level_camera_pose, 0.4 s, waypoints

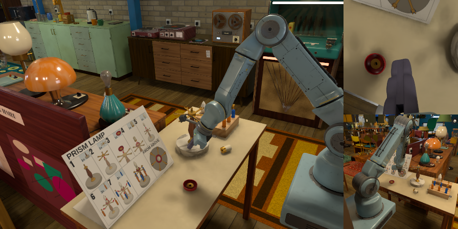R 41 616 873, -56 83 3, 7 1 100, 0. Camera 760, -3 47 88, 100 6 0
R510654468444583503507501600000

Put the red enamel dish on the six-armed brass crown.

R510658464453588502504500600046
